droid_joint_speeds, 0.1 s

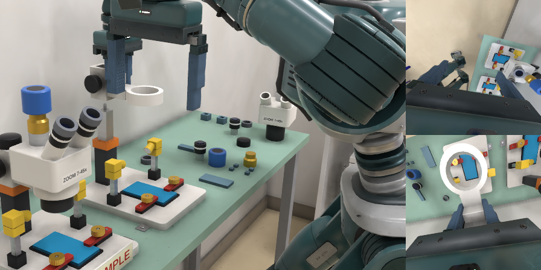R joints 108 15 -100 77 -72 89 -99, 504 -40 242, 0 0 -100, 35 94 0, 40. L joints 150 76 -118 113 -64 112 -71, 329 366 351, 1 -1 -100, 94 -35 1, 110. Torso joints 361. Base. Camera 175 1018 541, 12 -93 -35, -99 -15 4

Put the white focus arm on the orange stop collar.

[-0.09, 0.04, -0.05, 0.11, -0.08, -0.11, 0.05, 0.73, 0.01, 0.01, 0.00, 0.01, 0.00, 0.01, 0.01, 0.00, 0.000, 0.000, 0.000, 0.00]
